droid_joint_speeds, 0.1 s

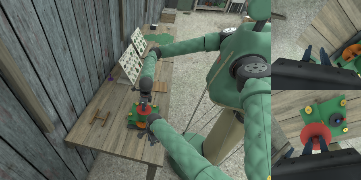R joints 69 7 -85 104 70 -97 97, 575 234 210, 0 0 -100, -4 -100 0, 22. L joints 67 81 -96 131 67 -71 84, 491 419 122, 0 0 -100, 49 -87 1, 28. Torso joints 810. Base. Camera 484 890 944, 17 -73 -66, -97 -24 2

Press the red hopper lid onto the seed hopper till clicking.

[0.06, 0.00, -0.10, -0.03, 0.03, 0.10, 0.01, 1.00, 0.00, 0.00, 0.00, 0.00, 0.00, 0.00, 0.00, 0.74, -0.003, 0.000, 0.000, 0.00]
